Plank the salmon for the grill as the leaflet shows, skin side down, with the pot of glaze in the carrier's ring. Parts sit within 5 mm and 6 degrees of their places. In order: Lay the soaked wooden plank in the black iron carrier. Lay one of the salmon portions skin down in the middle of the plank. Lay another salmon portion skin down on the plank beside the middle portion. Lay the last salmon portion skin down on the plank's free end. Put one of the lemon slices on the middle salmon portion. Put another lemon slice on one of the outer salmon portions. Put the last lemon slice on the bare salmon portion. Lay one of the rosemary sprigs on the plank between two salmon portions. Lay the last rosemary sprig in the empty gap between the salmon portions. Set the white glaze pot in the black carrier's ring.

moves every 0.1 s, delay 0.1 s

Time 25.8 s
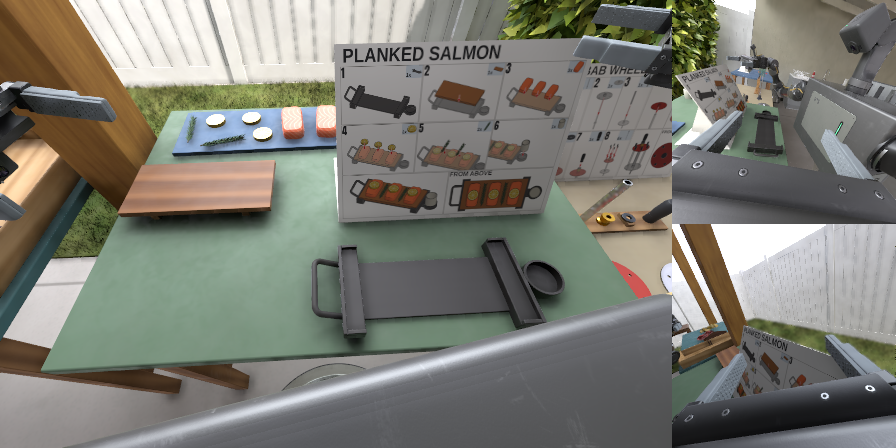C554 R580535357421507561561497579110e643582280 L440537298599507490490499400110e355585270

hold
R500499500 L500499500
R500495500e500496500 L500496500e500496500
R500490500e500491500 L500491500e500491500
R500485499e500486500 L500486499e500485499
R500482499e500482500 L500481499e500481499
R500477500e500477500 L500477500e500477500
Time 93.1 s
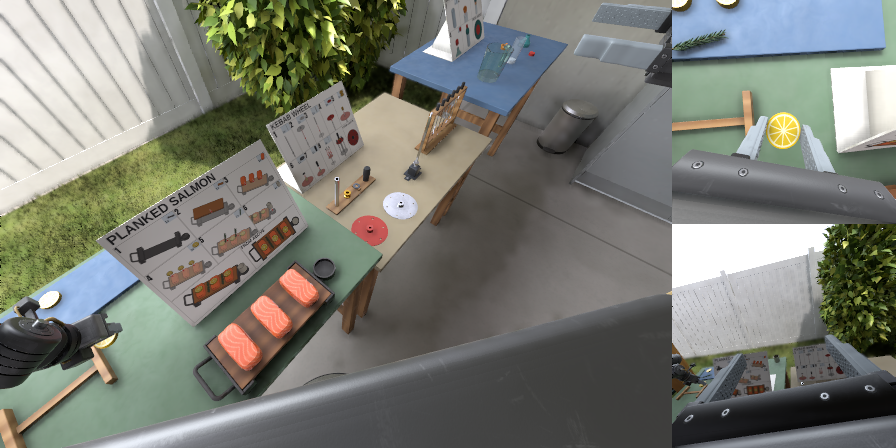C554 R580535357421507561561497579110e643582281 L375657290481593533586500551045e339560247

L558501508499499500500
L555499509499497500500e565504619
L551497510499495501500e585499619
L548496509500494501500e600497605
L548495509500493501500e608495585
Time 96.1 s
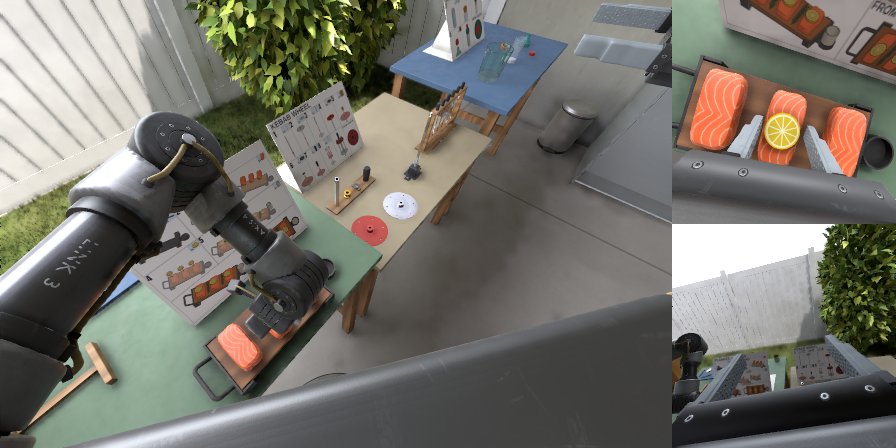C554 R580535357421507561561497579110e642582281 L455665304471593523561500579058e443560319

L501490499
L501481497e506480501
L497476495500499500500e502476502
L488478492
L473483489499497499500
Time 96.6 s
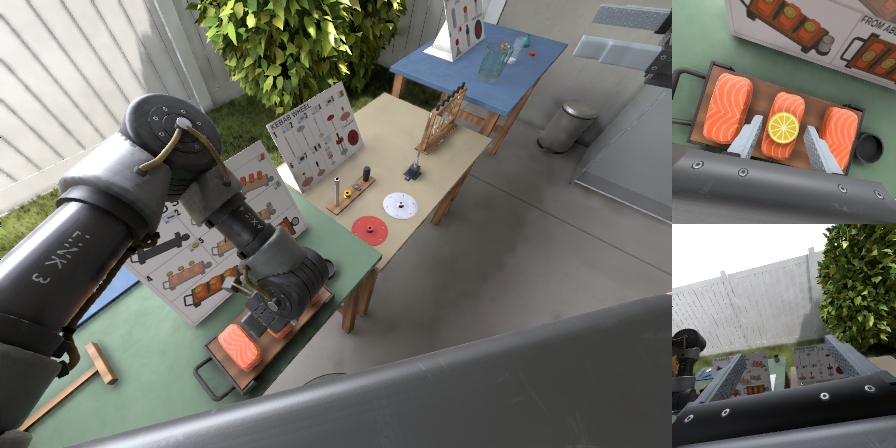C554 R580535357421507561561497579110e642582281 L454657303471593523561500580058e443553320

L459488486498496498505
L447492485498495498500
L442494483498495498500
L440496483498495498500
L440498484498495498500
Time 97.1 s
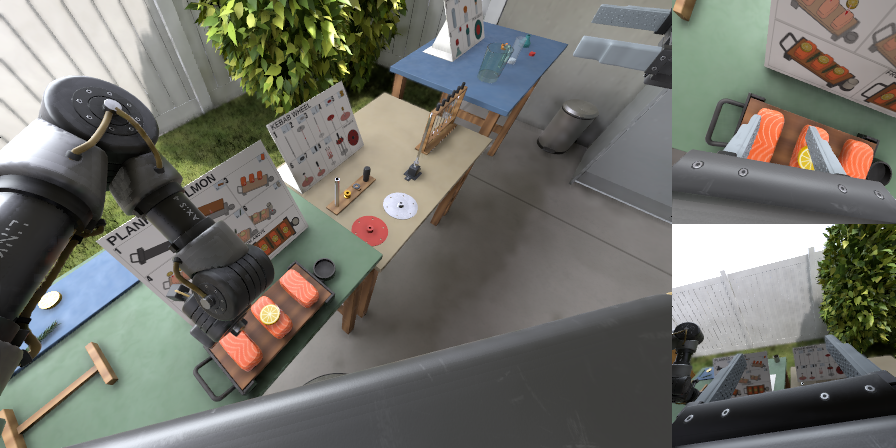C554 R580535357421507561561497579110e643582280 L430653296472594518555500584063e419550320

L440499486498495498500e418496481
L439500487498495498500e412494470
L439501489499495498500e402500453
L439501491499495499500e399505438
L438501494499495499500e404505422
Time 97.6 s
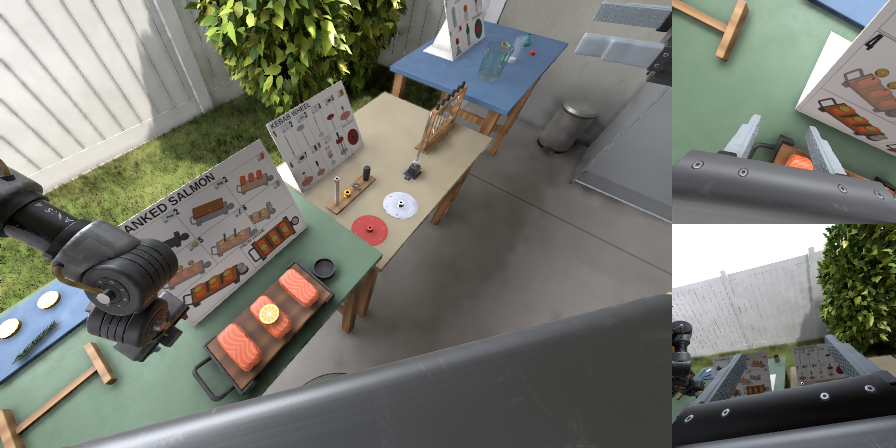C554 R580535357421507561561497579110e642582280 L401653290474596513548501588063e375549302

L438502497500495500500e416508415
L438503501500496500500e431508413
L437502505500496501500e449508418
L438504509501497501500e464506429
L439502514501497502500e476504445
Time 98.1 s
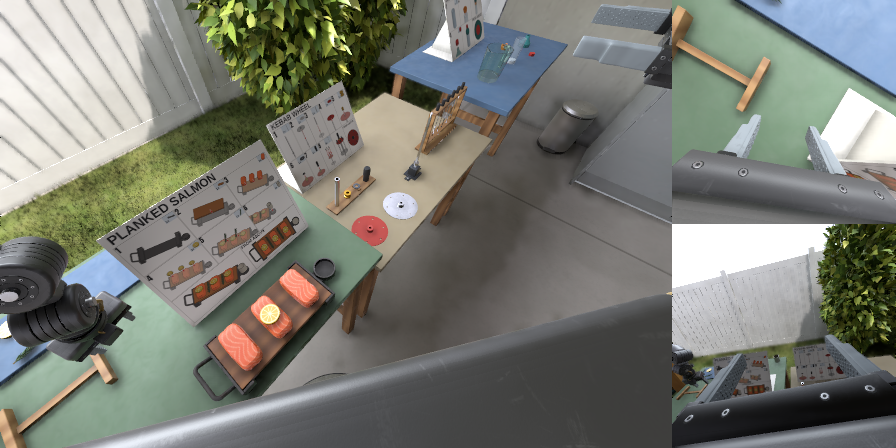C554 R580535357421507561561497579110e643582281 L374654291473596510541501591063e347552270

L439503518501497502500e484505457
L440503520501497502500e491506469
L442503521502497502500e495503480
L442503524502497503500e498500493
L443504525
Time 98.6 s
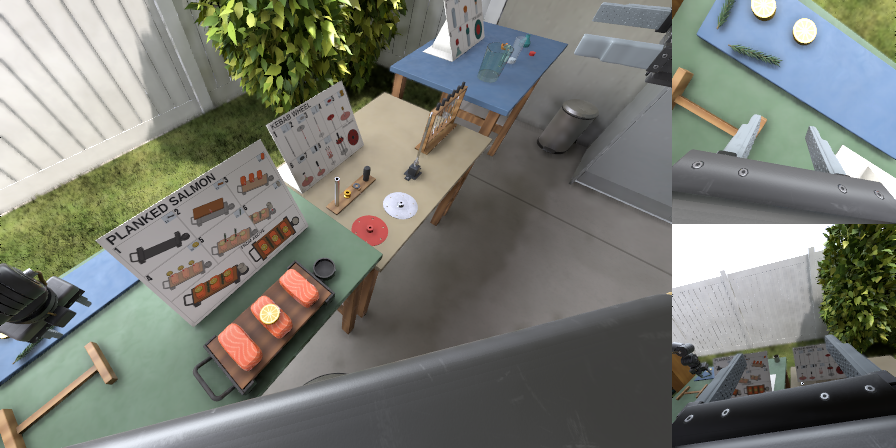C554 R580535357421507561561497579110e643582281 L345655300470595511536501593063e339554251

L444505526501498503500
L445506526502497503500
L446508527502497503500
L450511525502498502500
L458514522501499502500
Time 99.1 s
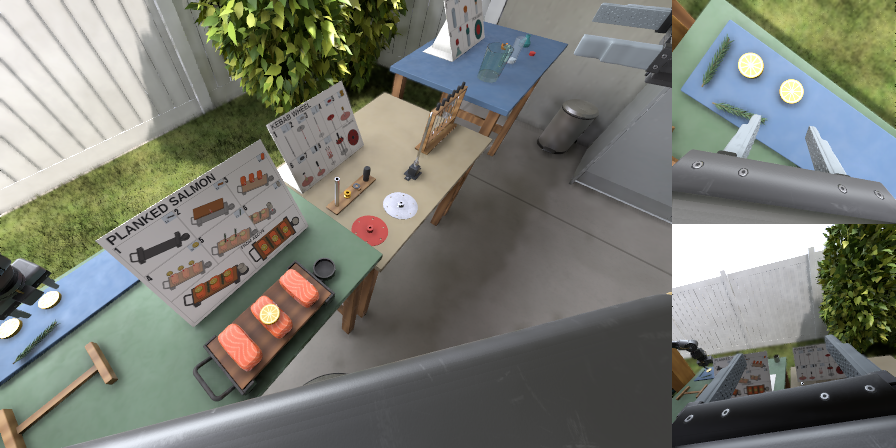C554 R580535357421507561561497579110e643582281 L317659312466593511532501595063e340556254

L471516516501499501500
L482516511501499501500
L493511506
hold
hold
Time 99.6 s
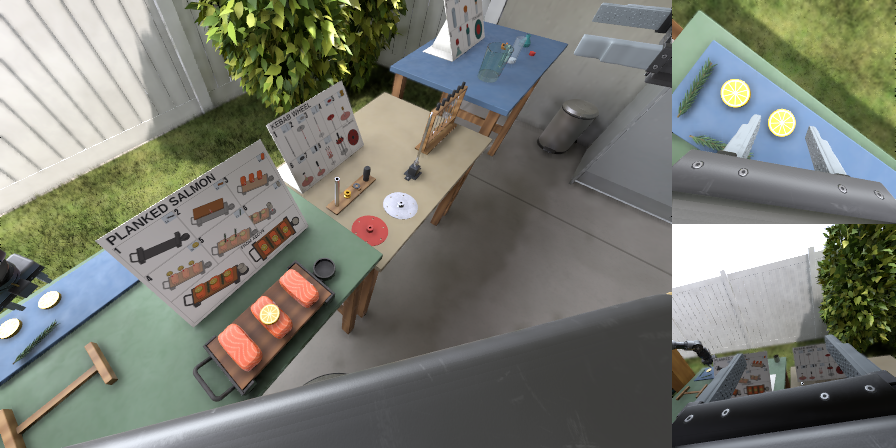C554 R580535357421507561561497579110e643582281 L306665318465593511530500595063e344562263

hold
hold
L499508501500500500497
L498516501
L498522500
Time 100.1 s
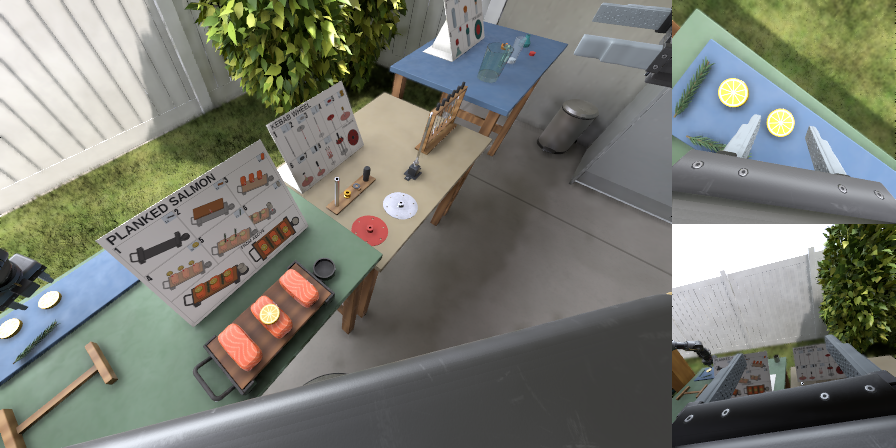C554 R580535357421507561561497579110e643582281 L306666318465593511530500595063e345563264

L497522500500500501497
L497520500
L497516501500500500497
L499510501
L500504500501500500497
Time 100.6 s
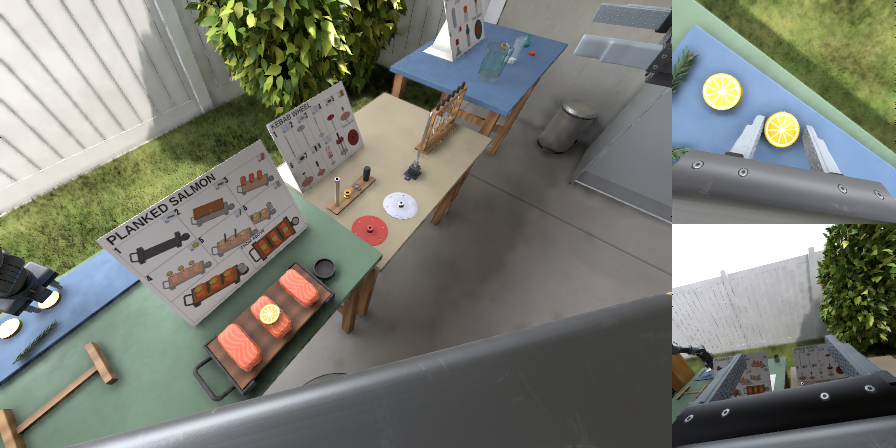C554 R580535357421507561561497579110e643582281 L305676318464593511530500595054e349571268

hold
L499499499500500501497
hold
L500500500500500500497
hold
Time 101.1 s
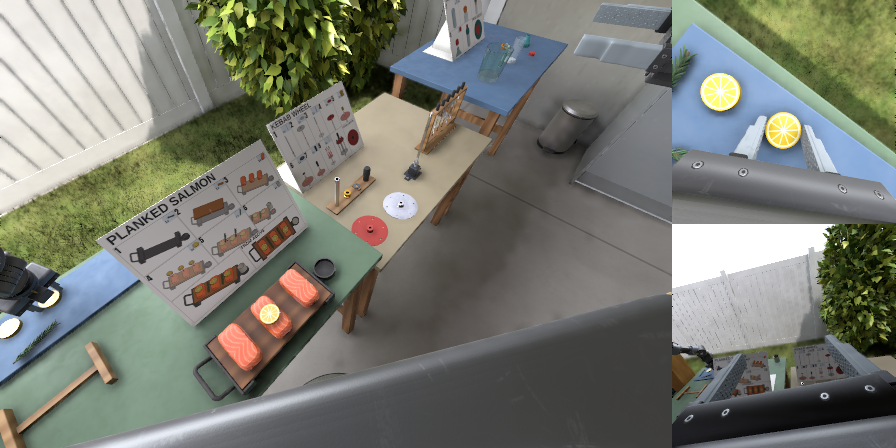C554 R580535357421507561561497579110e643582281 L305676318464592511531500595048e348571268

L500499500
L500492500
L500484500500500500497e495486498
L500480500
L500482500
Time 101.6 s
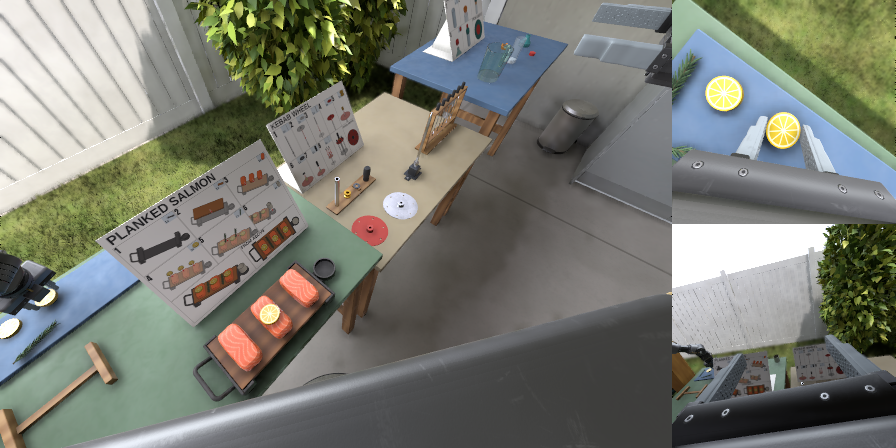C554 R580535357421507561561497579110e643582281 L305673318464593512530500595046e347569267

L500489500
hold
hold
hold
L502490499
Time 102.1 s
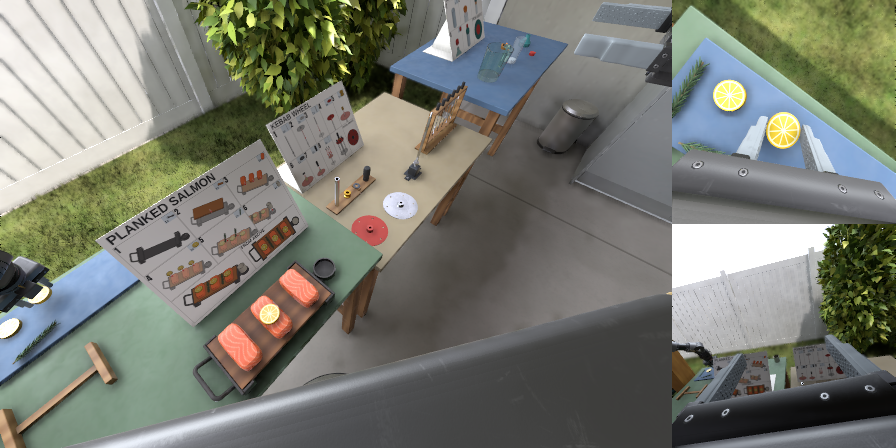C554 R580535357421507561561497579110e643581281 L305669318464593512530500595045e346565265

L506478497
L512464493500501500500
L519458488
L527454484500502500500
L534453482500502500500
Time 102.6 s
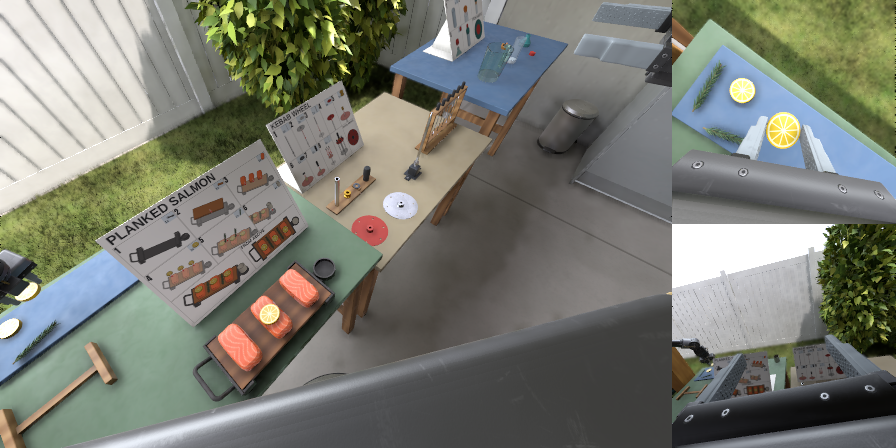C554 R580535357421507561561497579110e643582281 L310655315464592512532500595045e342557258

L539456480499503500500
L544461479499503499500e494481476
L549469478499503499500e496485483
L552479477499503499500e498489491
L555495478499503500500
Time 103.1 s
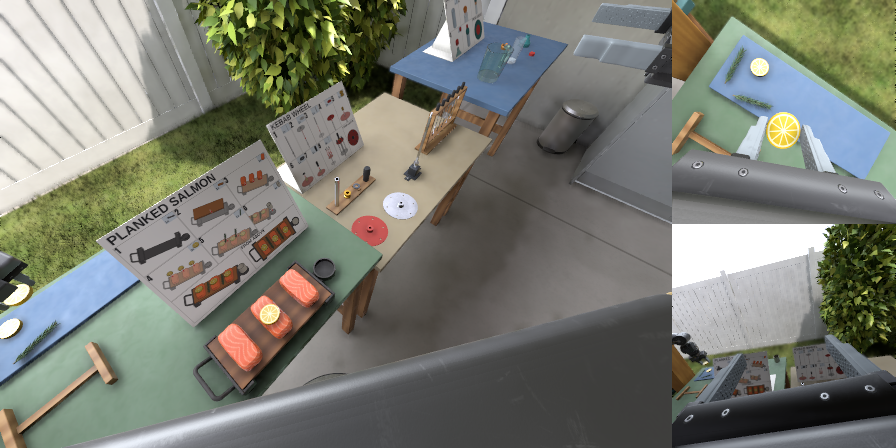C554 R580535357421507561561497579110e643582281 L333636305465593514537500593045e338546244

L556508481499503500500
L557520484
L558525487499502499500
L558527489
L558525491e523511559
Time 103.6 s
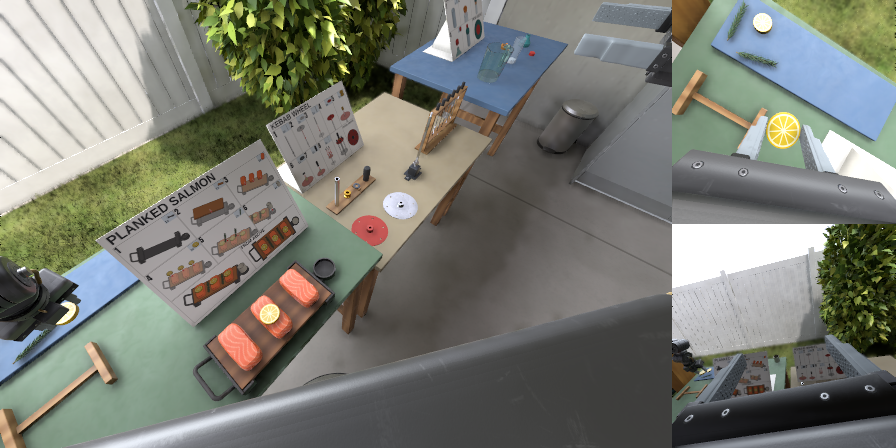C554 R580535357421507561561497579110e643581281 L357642297465593515540500592045e340548252

L559522491e533504573
L560518492e548500583
L562513492500499500500e563502589
L562508492500498500500e580503586
L563504492500497500500e597499583
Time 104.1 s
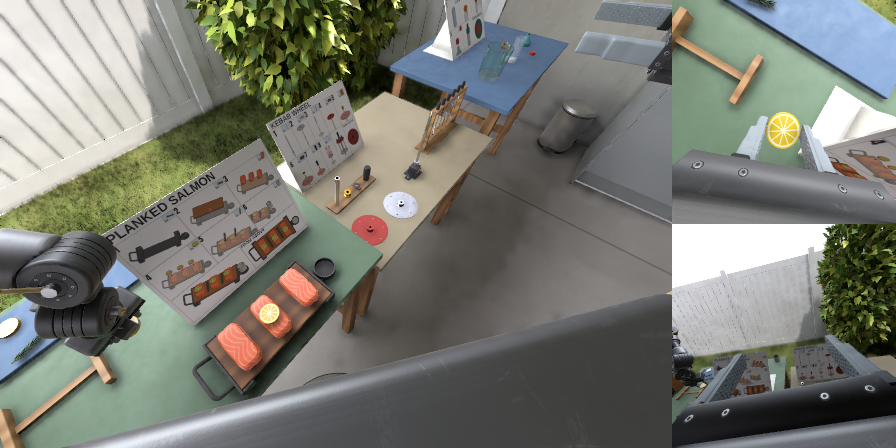C554 R580535357421507561561497579110e643581281 L389651293466593515540500592045e367551296

L562502492499497500500e606497569
L563500492499496500500e609498553
L563499492e601502536
L563500492500496500500e597502523
L561502492500496500500e588501513
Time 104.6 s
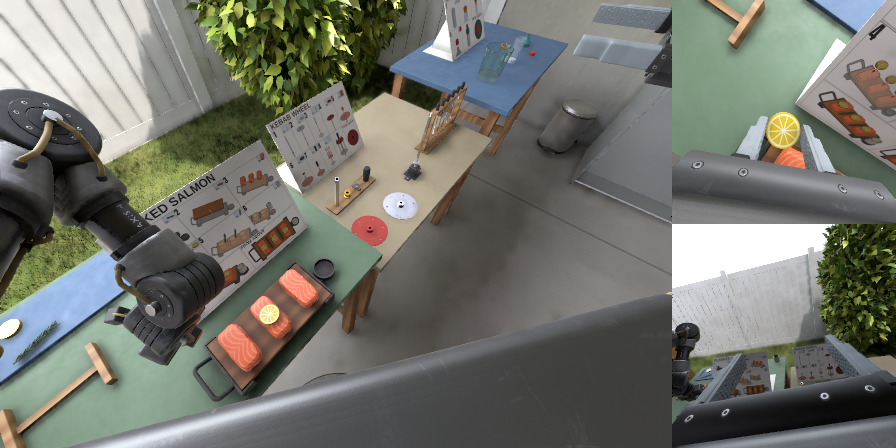C554 R580535357421507561561497579110e642582281 L419652289465593513535500594045e417552319

L556504494e573501505
L548507494500497500500
L533511497
L519513498
L507510500
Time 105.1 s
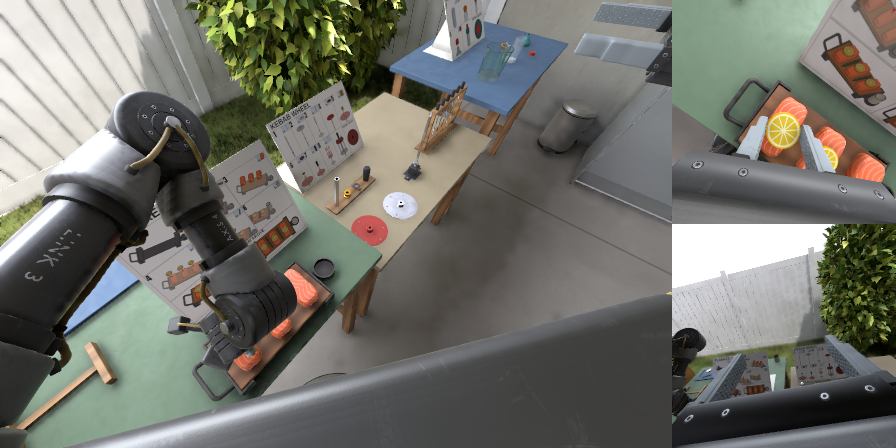C554 R580535357421507561561497579110e642581281 L439656286464592512531500595045e441555320

L502505500500500499500
hold
hold
hold
L499508500
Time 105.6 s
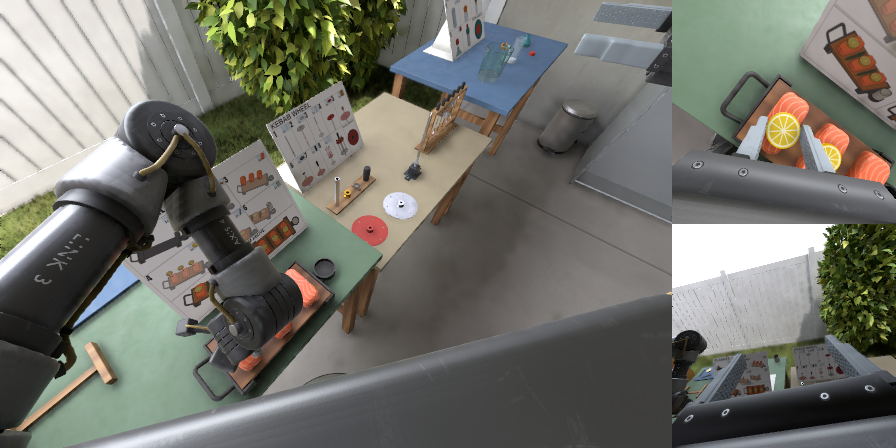C554 R580535357421507561561497579110e643581281 L440657286464593512531500595045e442556320

L498516501
L497520501
L496517501499500500513
L498511500
hold
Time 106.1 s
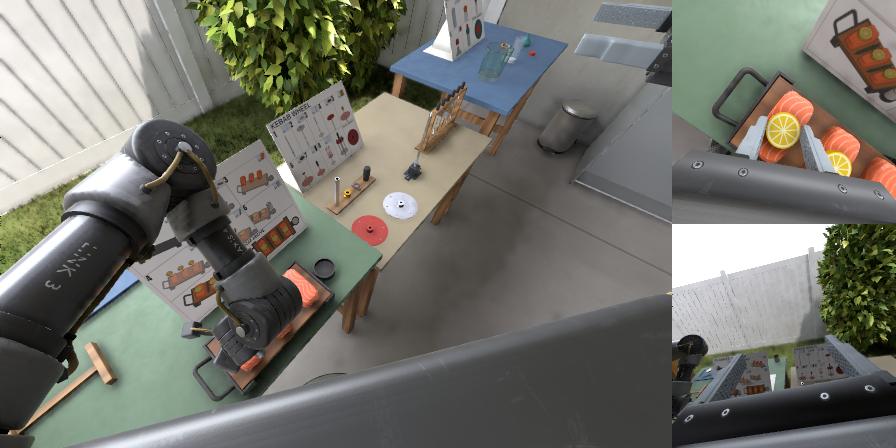C554 R580535357421507561561497579110e643581281 L439664287464593511531501595058e439563319

hold
hold
hold
hold
L501490499
L502481499
